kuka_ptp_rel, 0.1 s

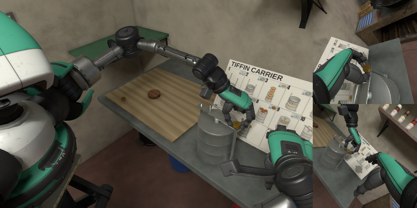R joints 84 7 -36 48 87 -75 -50, 651 38 277, 8 38 -92, 20 90 39, 96, tips 15 -12 123, 21 106 124, 4 106 125, -13 107 122, -28 104 102. L joints 120 56 -111 96 81 -53 35, 609 238 205, 3 0 -100, -98 18 -3, 22, tips 14 -28 124, 24 -66 125, 6 -65 125, -10 -41 57, -22 -42 51. Torso joints 235. Base. Camera 483 -313 706, -19 78 -60, 98 16 -10

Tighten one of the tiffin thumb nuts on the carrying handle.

L: PTP_REL {A1 -0.47, A2 -2.73, A3 0.43, A4 0.10, A5 -4.64, A6 -7.07, A7 13.44}
L: GRIP(25.0)
L: SET_thumb({thumb_x -0.1, thumb_y 2.4, thumb_z 0.1})
